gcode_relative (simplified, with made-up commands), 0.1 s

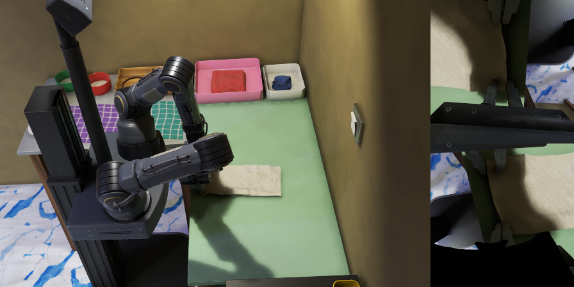R 293 25 17, 16 21 -96, 99 -10 14, 2. L 294 144 14, 8 -1 -100, -99 10 -8, 19. Base. Camera 435 -1176 1368, -5 73 -68, 100 1 -6

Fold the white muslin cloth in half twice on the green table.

T1 G91 G1 X0.0 Y0.0 Z0.0 A0.0 B0.0 C0.0 S5.2
T2 G91 G1 X1.0 Y0.0 Z0.5 A-0.1 B-0.4 C0.0 S12.4
